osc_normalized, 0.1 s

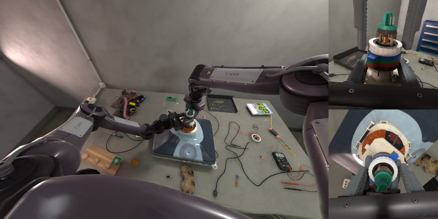R 570 -28 386, 0 0 -100, -65 -76 -1, 58. L 570 -27 345, 60 -80 -3, -80 -60 0, 49. Base. Head 15 50. Camera 132 21 914, 62 17 -77, 26 -97 0

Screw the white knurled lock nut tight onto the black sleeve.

[0.000, 0.000, -0.002, -0.002, 0.004, 0.005, 0.20, 0.000, 0.000, 0.000, 0.000, 0.000, 0.000, 0.26, 0.000, 0.000, 0.000, 0.000, 0.000]
